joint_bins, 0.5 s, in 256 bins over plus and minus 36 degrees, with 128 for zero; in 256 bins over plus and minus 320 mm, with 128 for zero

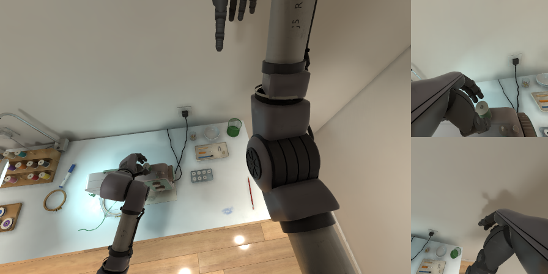R joints 85 -23 65 163 114 -169, 620 53 1516, 0 0 -100, 100 0 0, 96, tips 15 -12 123, 26 105 124, 5 106 125, -16 106 122, -40 102 103. L joints -13 5 122 -10 -70 51, 419 314 1028, 21 -24 -95, -74 -67 0, 40, tips 15 -19 124, 23 -74 125, 5 -75 125, -11 -40 66, -27 -37 60. Torso joints 722. Base. Head 12 61. Camera 224 13 1737, 48 10 -87, 20 -98 0

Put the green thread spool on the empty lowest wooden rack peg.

128 128 128 128 128 128 255 128 128 128 128 128 128 128 128 128 128 128 128 128 128 128 127 128 125 128 131 129 103 128 131 128 128 127 128 128 128 128 128 128 128 128 128 128 128 128 128 128 128 128
